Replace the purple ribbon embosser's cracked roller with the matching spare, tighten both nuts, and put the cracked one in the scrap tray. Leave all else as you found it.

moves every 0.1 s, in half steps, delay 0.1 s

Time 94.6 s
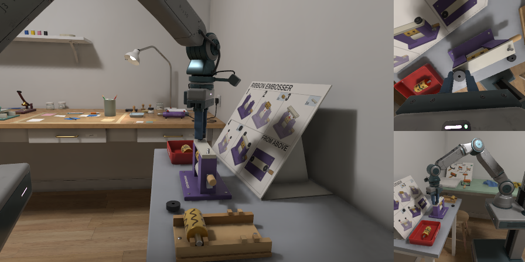C511 R504541429500600500464500407027e452446367

R500504500499616499500
R500504500499616499500
R503504500500616497500
R503504500501616499500
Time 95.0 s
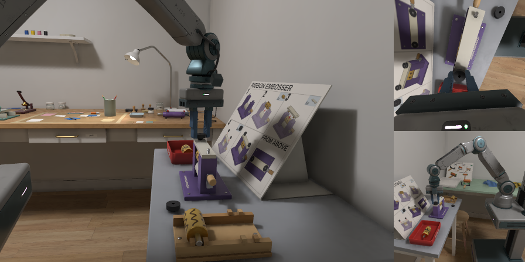C511 R504541429499600500407499464027e448444373

R503504500500618497500
R503504500499618499500
R503504500499616499500
R503504500499616499500
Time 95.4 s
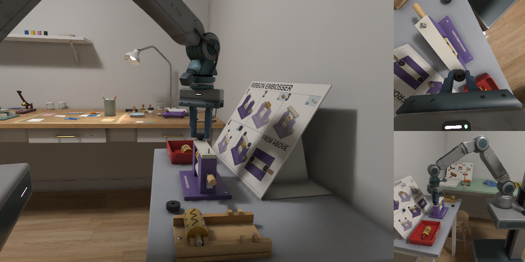C511 R504541429499600500411499545027e444442378

R503504500500618497500
R503504500500618497500
R503504500499616499500
R503504500499616499500
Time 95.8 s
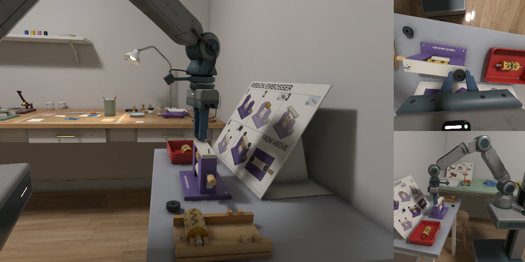C511 R504541429500600501464499593027e440441383

R503504500499618499500
R503504500499618499500e489502523
R503504500500616500500
R503504500500616500500
